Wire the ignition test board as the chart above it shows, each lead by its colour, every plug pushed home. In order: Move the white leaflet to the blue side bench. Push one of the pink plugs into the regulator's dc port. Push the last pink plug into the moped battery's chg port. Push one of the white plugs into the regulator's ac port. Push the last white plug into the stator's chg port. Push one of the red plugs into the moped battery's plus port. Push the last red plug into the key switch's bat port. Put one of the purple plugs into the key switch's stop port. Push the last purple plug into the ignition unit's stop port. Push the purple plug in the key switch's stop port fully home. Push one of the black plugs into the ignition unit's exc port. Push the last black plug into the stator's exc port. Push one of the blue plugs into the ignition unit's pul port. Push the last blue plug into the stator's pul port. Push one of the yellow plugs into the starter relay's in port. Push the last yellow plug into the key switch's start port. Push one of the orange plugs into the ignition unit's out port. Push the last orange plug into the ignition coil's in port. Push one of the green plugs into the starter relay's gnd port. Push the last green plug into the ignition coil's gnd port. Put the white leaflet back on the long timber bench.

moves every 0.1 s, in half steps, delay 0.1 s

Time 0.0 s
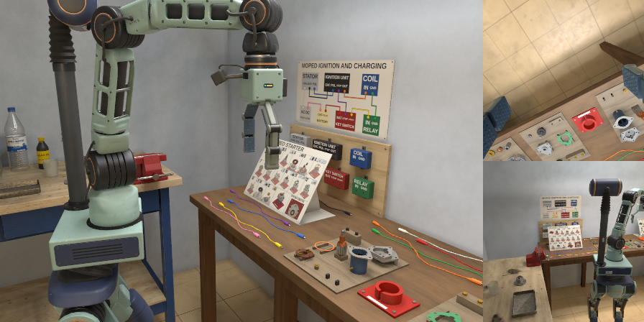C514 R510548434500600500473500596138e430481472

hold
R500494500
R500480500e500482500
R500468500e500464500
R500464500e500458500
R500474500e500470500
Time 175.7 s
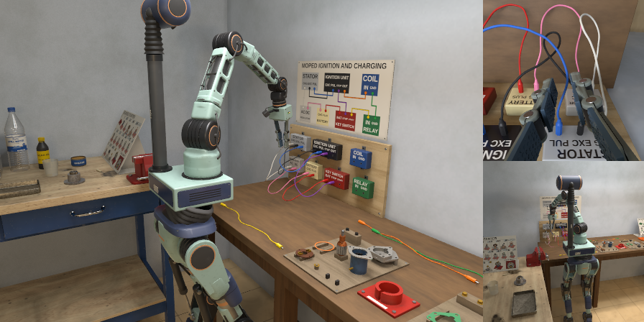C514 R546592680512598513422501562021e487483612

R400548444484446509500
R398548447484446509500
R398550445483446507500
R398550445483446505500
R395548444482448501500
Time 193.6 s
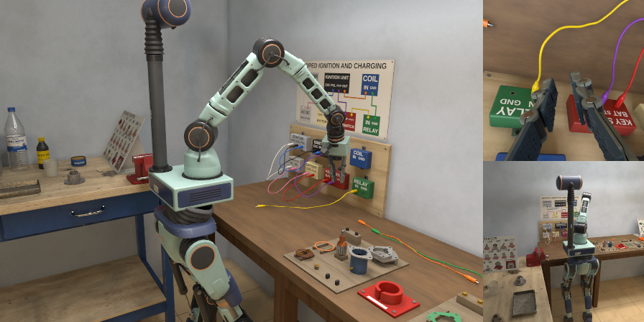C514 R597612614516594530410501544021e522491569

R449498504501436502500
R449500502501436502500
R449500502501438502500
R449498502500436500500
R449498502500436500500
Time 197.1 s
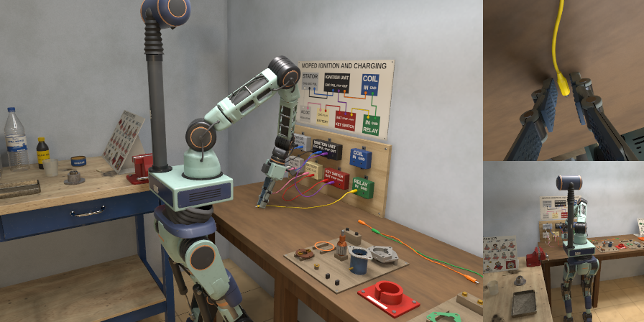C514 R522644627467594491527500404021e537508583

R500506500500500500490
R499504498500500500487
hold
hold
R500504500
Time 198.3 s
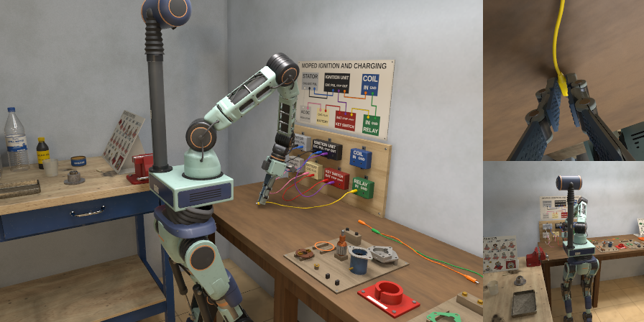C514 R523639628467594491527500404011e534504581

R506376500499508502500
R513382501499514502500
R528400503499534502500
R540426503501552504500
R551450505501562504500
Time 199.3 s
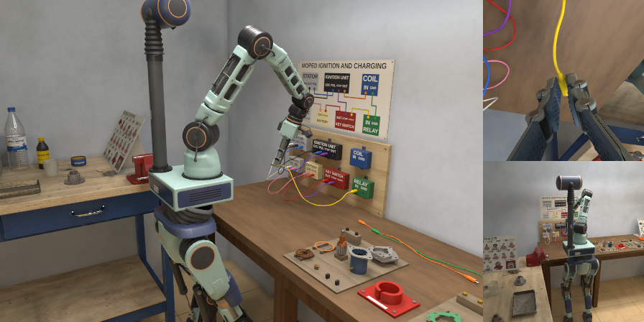C514 R538599629468594513462500407011e511483567

R551474505500564500500
R553476504500562500500
R553480504499562498500
R553484504499562498500
R551490505500562500500
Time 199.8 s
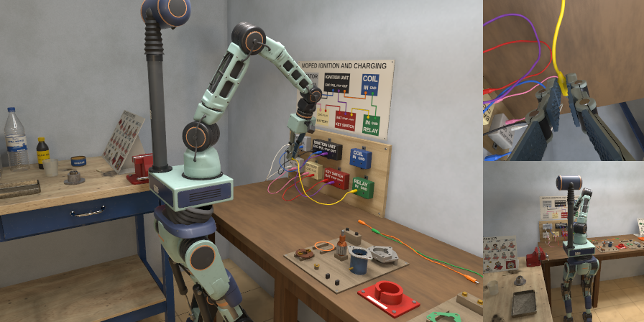C514 R554592630482594530414500449011e505480567

R553494504500562500500
R555500504500562500500
R553502504499562498500
R552502502499562498500
R552502502499562498500
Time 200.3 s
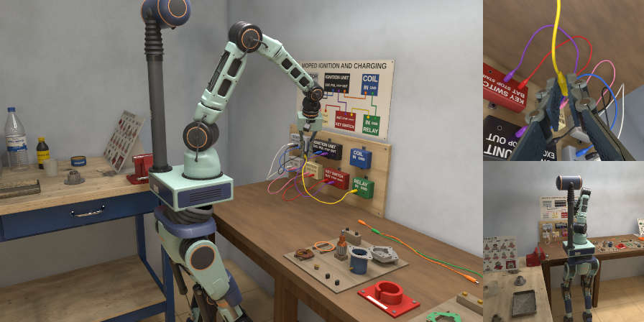C514 R568591631501594534400499506011e503479570

R554504502499562498500
R554504502499562498500
R552506502500562500500
R551514503500562500500
R548544501499558498500
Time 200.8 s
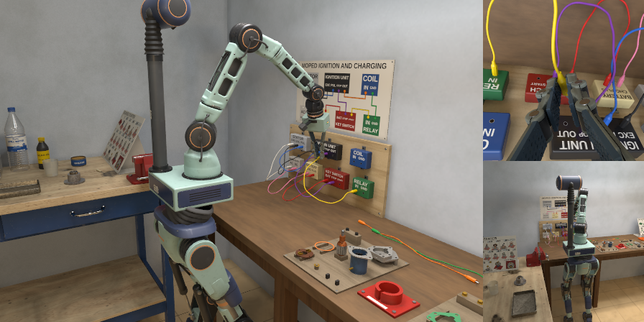C514 R583592632520594528420499560011e504479577

R542578501499550498500
R527600501499532498500
R513604501499516498500
R502588499
R498564499
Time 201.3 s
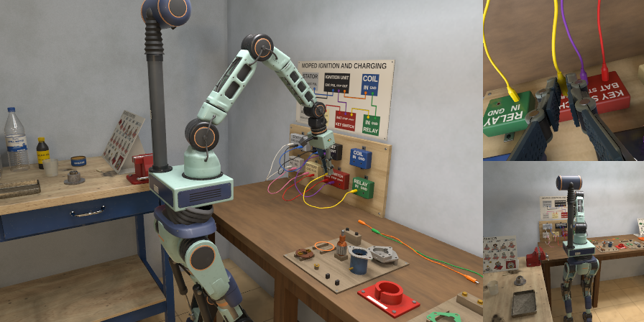C514 R592612632529594518448500585011e515487589

R496536499
R498512499
hold
hold
hold
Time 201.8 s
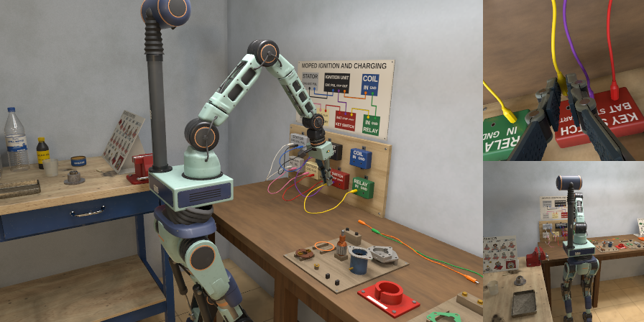C514 R592621632529594518448500585011e519491591

hold
R513506503
R527514507
R532516510
R530510511
R524504510
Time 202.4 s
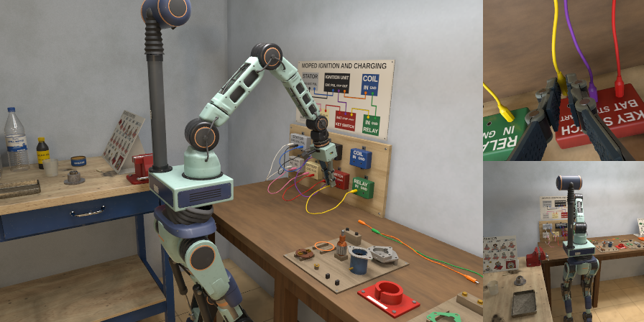C514 R597623634529594518448500585011e523494592

R519500509
R515500508
R513500509
R515500508
R517500510
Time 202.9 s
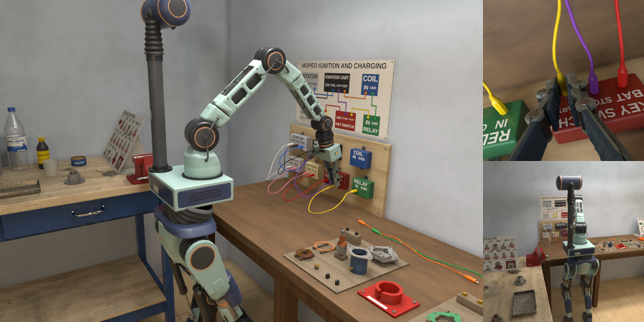C514 R601624636529594518448500585011e525497593

R520500513
R523500515
R522498513
R515498508
R509498504
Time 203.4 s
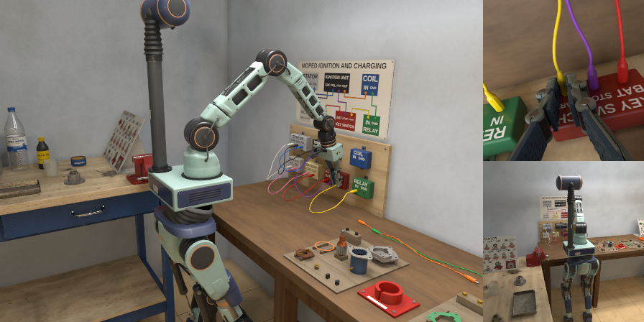C514 R603624637527595517448500585011e527499595

R502498501
R499498498
R498498499
hold
R498498499
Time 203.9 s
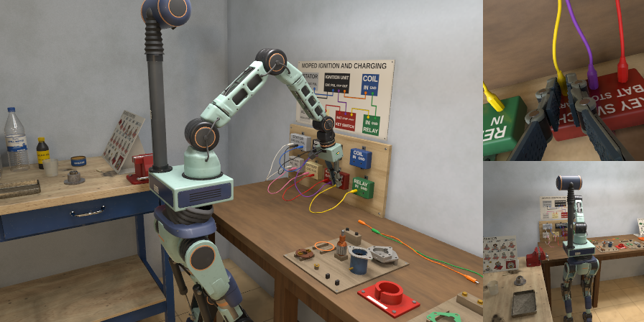C514 R603624637529594518448500585011e526498594

hold
hold
R498498499500500500510
hold
hold
hold
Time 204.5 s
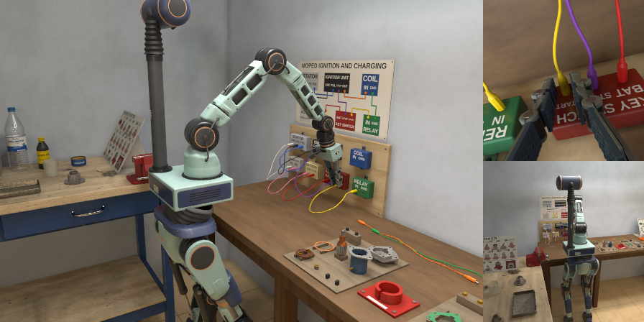C514 R603624637529594518448500585021e526498594

R495488495
R486464487
R487444466500490500500
R500440438501476502500
R517460417499460504500
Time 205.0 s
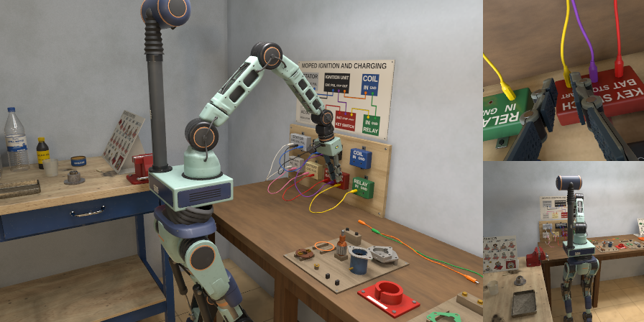C514 R601617634529594518446500584021e522493590

R529490415499448504500
R532514421499442502500
R530524428499440502500
R527528432497440503500
R528530434496440501500
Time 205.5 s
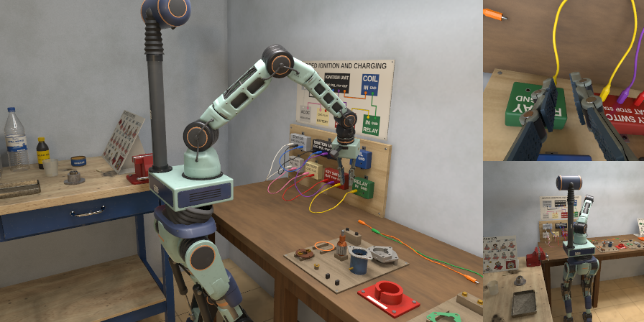C514 R607614612516595528414500550021e530498564

R526532435498438501500
R525530433498440501500
R525530433498442499500
R523528440498444499500
R519524447498452499500
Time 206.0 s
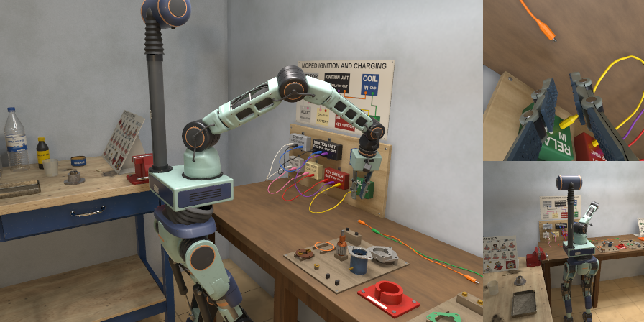C514 R614622594499596530400500496021e540516550

R516520460498464499500
R510512475498478499500
R504506491498490501500
hold
R500500500
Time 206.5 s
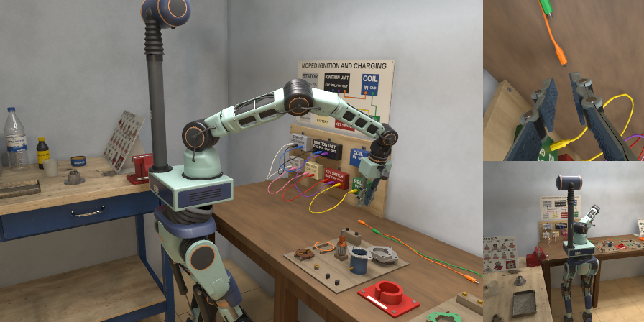C514 R618626585490596527406499467021e545526548

R500498500
hold
hold
R501498502
hold
hold
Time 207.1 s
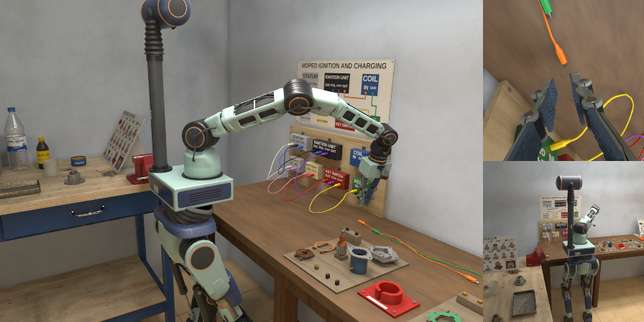C514 R618626585490596526406500467021e545526548

hold
R501518498500494500500
R501538496500488500500
R500558494500486500500
R498568492499484498500
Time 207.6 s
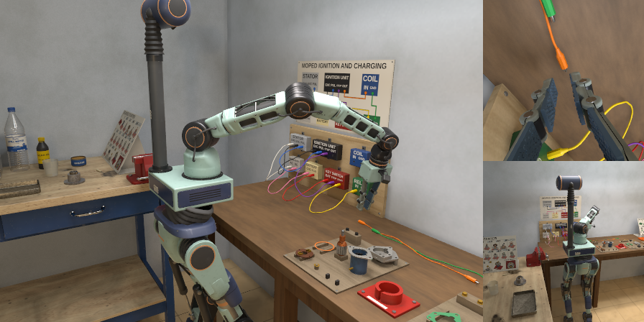C514 R618631585489596526408499462021e546529548

R498560494499488498500
R499546498
R502528499
R500520500
R500510500
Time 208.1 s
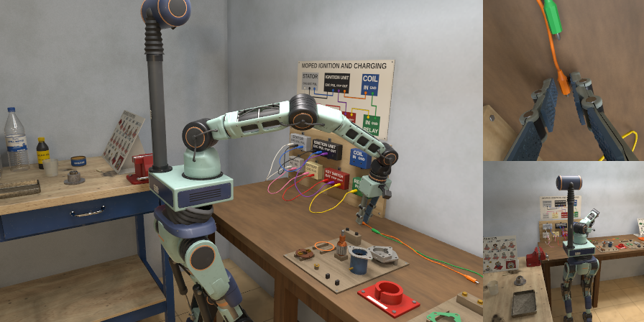C514 R618644584488596525410500456021e549538549

hold
R498506501500500500490
R498506501500500500490
R498506501501500502490
R502504501501500502486
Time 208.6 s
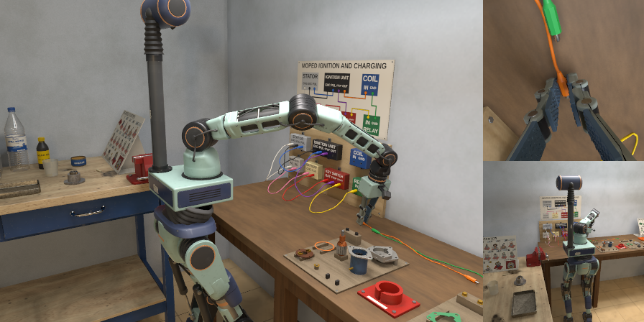C514 R618645583488596525410500456012e549538549

R500504500500500500500
hold
R500504500
hold
hold
R499474502500502500500
